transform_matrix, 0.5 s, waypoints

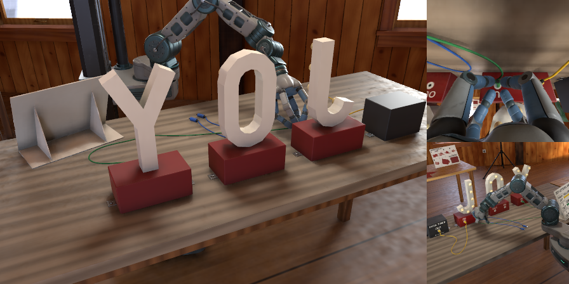R 504 -584 59, 16 -68 -72, 81 -33 49, 22, tips 0 -21 156, 20 0 155, 0 20 156, -20 0 156. Base. Camera 58 -1667 599, 14 87 -47, 98 -17 -3
matrix: 0.570 0.806 0.157 0.504 0.656 -0.333 -0.677 -0.584 -0.494 0.489 -0.719 0.059; gripper: 0.022; thumb: 0.000 -0.021 0.156; index: 0.020 0.000 0.155; middle: 0.000 0.020 0.156; ring: -0.020 0.000 0.156
base: 0.000 0.000 0.000

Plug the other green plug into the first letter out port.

matrix: 0.571 0.805 0.160 0.505 0.655 -0.329 -0.681 -0.589 -0.495 0.493 -0.715 0.051; gripper: 0.027; thumb: 0.000 -0.023 0.157; index: 0.024 0.000 0.158; middle: 0.000 0.023 0.157; ring: -0.023 0.000 0.157
